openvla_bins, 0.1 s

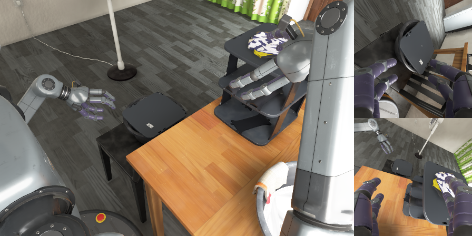R 212 -137 639, -38 -3 92, 61 -76 23, 151, tips 22 -87 176, 22 87 176, -22 87 176, -22 -87 176. L -323 -44 1131, 70 30 65, 70 -47 -53, 80, tips 22 50 176, 22 -49 176, -22 -49 176, -22 49 176. Camera 1453, 1 -70 -72

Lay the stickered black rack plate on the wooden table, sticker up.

128 128 128 128 128 128 255 128 128 128 128 128 128 128 128 128 128 128 128 132 134 136 118 122 121 135 128 128 128 128 128 128 128 128 128 128 128 128
